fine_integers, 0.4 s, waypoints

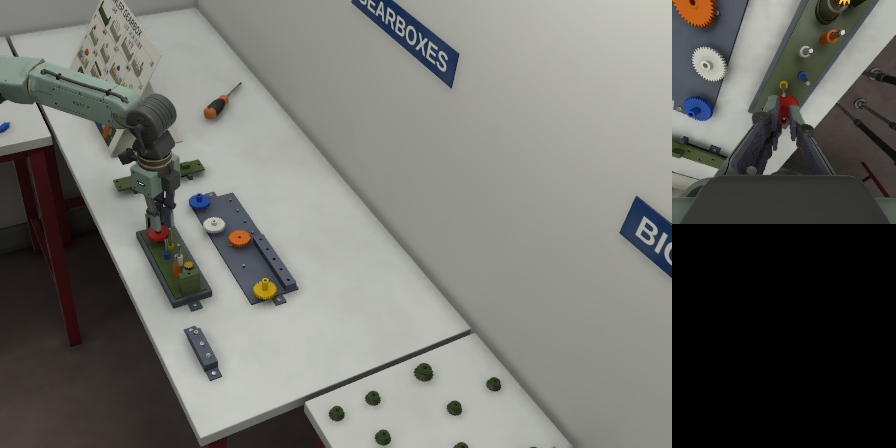R 628 -123 883, 0 0 -100, -99 -13 0, 12. Base. Camera -121 -1043 1921, 63 41 -66, 61 -78 9
62773,-12295,88306,23565,-20768,-40,1150,0,0,0

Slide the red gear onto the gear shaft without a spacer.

62784,-12278,86694,23556,-20764,-7,901,9,-15,-4
